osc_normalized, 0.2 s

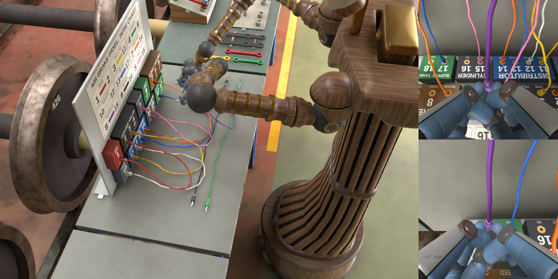R 782 -293 116, 45 -1 -89, 64 69 32, 0, tips 0 28 135, -29 2 100, 4 16 175, -15 -4 174. L 704 -50 241, 57 2 -82, -60 69 -40, 0, tips 0 -28 135, -29 -2 100, 4 -16 175, -15 4 174. Base. Camera 221 1337 1705, 17 -62 -77, -98 -22 -4

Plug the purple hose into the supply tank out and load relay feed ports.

[0.208, 0.005, -0.155, -0.004, 0.014, 0.028, 1.00, 0.000, 0.000, 0.000, 0.000, 0.000, 0.000, 0.000, 0.000, 0.000, 0.000, 0.000, 0.000, 0.062, -0.070, -0.036, -0.005, 0.003, -0.019, 1.00, 0.000, 0.000, 0.000, 0.000, 0.000, 0.000, 0.000, 0.000, 0.000, 0.000, 0.000, 0.000, 0.000, 0.000, 0.000]
